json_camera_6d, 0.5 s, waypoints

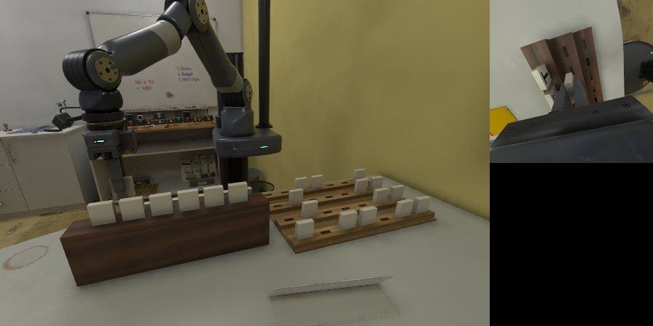R -266 45 467, 3 94 33, -27 -31 91, 12. Base. Camera 359, -3 -95 -32
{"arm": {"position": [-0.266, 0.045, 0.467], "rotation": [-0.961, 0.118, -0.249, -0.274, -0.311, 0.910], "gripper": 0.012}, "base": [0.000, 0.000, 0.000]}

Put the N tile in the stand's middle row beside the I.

{"arm": {"position": [-0.266, 0.068, 0.475], "rotation": [-0.963, 0.110, -0.248, -0.270, -0.313, 0.911], "gripper": 0.000}, "base": [0.000, 0.000, 0.000]}
